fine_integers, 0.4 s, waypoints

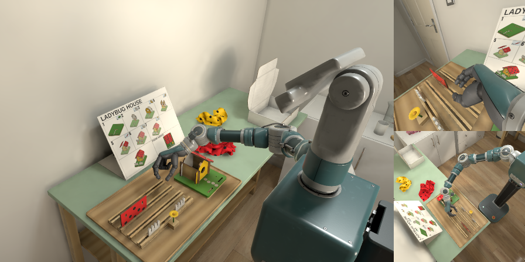R 597 -149 122, -28 64 -71, 90 43 4, 21, tips 15 29 124, 23 64 125, 6 64 126, -10 40 66, -21 39 60. Base. Camera -3 489 903, 49 -68 -54, -78 -62 7
59730,-14860,12158,-12816,-20796,-5726,2056,1490,2877,12423,2339,6441,12542,593,6426,12572,-961,4025,6580,-2096,3911,5980,0,0,0

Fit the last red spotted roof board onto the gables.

60180,-10428,10323,-14301,-15800,-9418,2054,1509,2962,12420,2337,6446,12541,590,6431,12570,-966,4043,6534,-2113,3914,5915,-4,-2,1
